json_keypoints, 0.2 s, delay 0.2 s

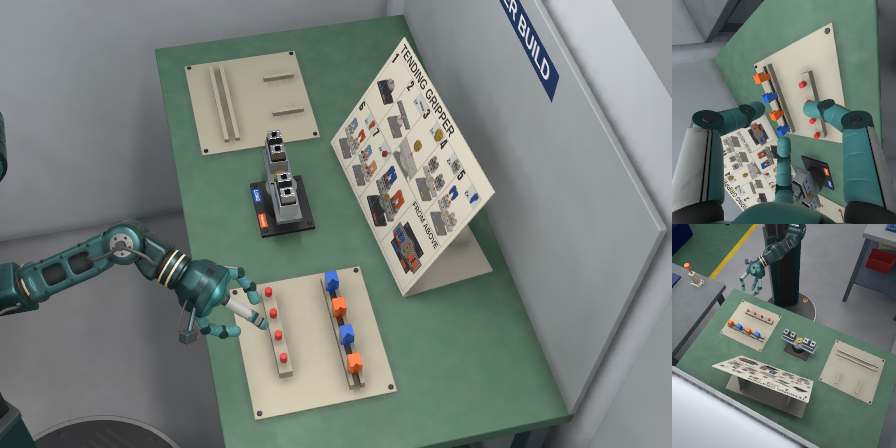R 278 -294 176, 34 -51 -79, 18 86 -48, 52, tips 0 -34 152, 30 17 152, -30 17 152. Base. Camera -360 -855 1548, 51 32 -80, 55 -83 2
{"arm": {"points": [236.8, -232.8, 270.0, 271.5, -325.3, 192.9, 284.7, -263.3, 158.3], "thumb": [0.0, -34.3, 152.2], "index": [30.2, 17.4, 152.4], "middle": [-29.5, 17.0, 152.4]}, "base": [0.0, 0.0, 0.000]}

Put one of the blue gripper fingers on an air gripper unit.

{"arm": {"points": [236.4, -232.9, 270.1, 271.2, -325.3, 193.0, 284.4, -263.4, 158.5], "thumb": [0.0, -34.0, 152.1], "index": [30.4, 17.2, 152.2], "middle": [-29.2, 16.4, 151.7]}, "base": [5.2, -0.6, -0.208]}
